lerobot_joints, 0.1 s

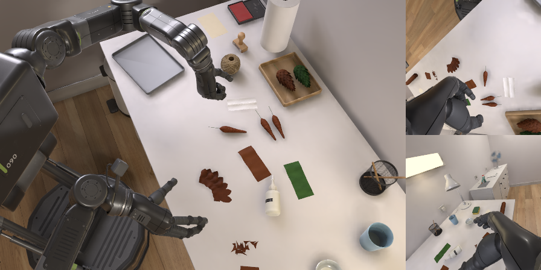R joints 91 30 -91 124 -155 81 -25, 495 22 323, 46 70 -55, 83 -56 -1, 96, tips 15 -12 123, 21 106 124, 4 106 125, -13 107 122, -28 104 102. L joints 27 66 -14 115 -118 88 88, 452 431 217, 62 52 -59, 11 69 71, 22, tips 15 -21 125, 15 -72 126, 6 -44 74, -10 -40 66, -22 -38 59. Torso joints 292. Camera 624 -231 1165, -16 45 -88, 93 36 1
{"right_j1.pos": 90.9, "right_j2.pos": 29.5, "right_j3.pos": -90.9, "right_j4.pos": 124.0, "right_j5.pos": -155.4, "right_j6.pos": 80.9, "right_j7.pos": -24.8, "right_grip.pos": 100, "right_thumb_x.pos": 14.9, "right_thumb_y.pos": -12.0, "right_thumb_z.pos": 123.1, "right_index_x.pos": 21.1, "right_index_y.pos": 105.6, "right_index_z.pos": 124.2, "right_middle_x.pos": 3.9, "right_middle_y.pos": 106.3, "right_middle_z.pos": 125.3, "right_ring_x.pos": -12.6, "right_ring_y.pos": 106.7, "right_ring_z.pos": 121.6, "right_little_x.pos": -28.2, "right_little_y.pos": 104.3, "right_little_z.pos": 102.2, "left_j1.pos": 27.2, "left_j2.pos": 65.7, "left_j3.pos": -13.6, "left_j4.pos": 114.7, "left_j5.pos": -117.6, "left_j6.pos": 88.1, "left_j7.pos": 87.7, "left_grip.pos": 23, "left_thumb_x.pos": 14.6, "left_thumb_y.pos": -21.0, "left_thumb_z.pos": 124.6, "left_index_x.pos": 15.0, "left_index_y.pos": -72.2, "left_index_z.pos": 125.7, "left_middle_x.pos": 6.0, "left_middle_y.pos": -43.5, "left_middle_z.pos": 73.9, "left_ring_x.pos": -9.8, "left_ring_y.pos": -40.2, "left_ring_z.pos": 65.9, "left_little_x.pos": -21.6, "left_little_y.pos": -38.4, "left_little_z.pos": 59.4, "t1.pos": 292.0}

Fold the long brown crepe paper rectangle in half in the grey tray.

{"right_j1.pos": 90.9, "right_j2.pos": 29.5, "right_j3.pos": -90.9, "right_j4.pos": 124.0, "right_j5.pos": -155.4, "right_j6.pos": 80.9, "right_j7.pos": -24.8, "right_grip.pos": 100, "right_thumb_x.pos": 14.9, "right_thumb_y.pos": -12.0, "right_thumb_z.pos": 123.1, "right_index_x.pos": 21.1, "right_index_y.pos": 105.6, "right_index_z.pos": 124.2, "right_middle_x.pos": 3.9, "right_middle_y.pos": 106.3, "right_middle_z.pos": 125.3, "right_ring_x.pos": -12.6, "right_ring_y.pos": 106.7, "right_ring_z.pos": 121.6, "right_little_x.pos": -28.2, "right_little_y.pos": 104.3, "right_little_z.pos": 102.2, "left_j1.pos": 30.3, "left_j2.pos": 60.6, "left_j3.pos": -14.9, "left_j4.pos": 111.9, "left_j5.pos": -120.6, "left_j6.pos": 89.2, "left_j7.pos": 96.0, "left_grip.pos": 22, "left_thumb_x.pos": 14.6, "left_thumb_y.pos": -20.9, "left_thumb_z.pos": 124.6, "left_index_x.pos": 15.0, "left_index_y.pos": -72.7, "left_index_z.pos": 125.4, "left_middle_x.pos": 5.9, "left_middle_y.pos": -42.8, "left_middle_z.pos": 74.1, "left_ring_x.pos": -9.8, "left_ring_y.pos": -40.3, "left_ring_z.pos": 65.3, "left_little_x.pos": -21.4, "left_little_y.pos": -38.4, "left_little_z.pos": 59.4, "t1.pos": 292.0}
